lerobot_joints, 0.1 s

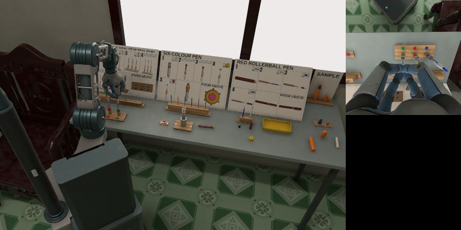R joints 30 6 13 114 0 52 -38, 483 -287 158, 1 0 -100, 100 3 1, 0, tips 0 -10 157, 9 0 157, 0 8 158, -10 0 157. Torso joints 585. Base. Camera -787 61 1181, 64 -36 -68, -49 -87 -1
{"j1.pos": 30.0, "j2.pos": 6.0, "j3.pos": 13.2, "j4.pos": 114.1, "j5.pos": 0.0, "j6.pos": 52.4, "j7.pos": -38.0, "grip.pos": 0, "thumb_x.pos": 0.0, "thumb_y.pos": -10.1, "thumb_z.pos": 156.7, "index_x.pos": 8.6, "index_y.pos": 0.0, "index_z.pos": 157.3, "middle_x.pos": 0.0, "middle_y.pos": 8.5, "middle_z.pos": 157.7, "ring_x.pos": -10.2, "ring_y.pos": 0.0, "ring_z.pos": 156.7, "t1.pos": 585.1, "forward.pos": 0.0, "left.pos": 0.0, "turn_left.pos": 0.0}

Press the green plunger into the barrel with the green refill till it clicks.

{"j1.pos": 30.0, "j2.pos": 6.0, "j3.pos": 13.2, "j4.pos": 114.0, "j5.pos": 0.0, "j6.pos": 52.5, "j7.pos": -38.0, "grip.pos": 0, "thumb_x.pos": 0.0, "thumb_y.pos": -12.1, "thumb_z.pos": 156.7, "index_x.pos": 10.6, "index_y.pos": 0.0, "index_z.pos": 157.3, "middle_x.pos": 0.0, "middle_y.pos": 10.5, "middle_z.pos": 157.7, "ring_x.pos": -12.2, "ring_y.pos": 0.0, "ring_z.pos": 156.7, "t1.pos": 584.9, "forward.pos": 0.2, "left.pos": 0.0, "turn_left.pos": 0.0}
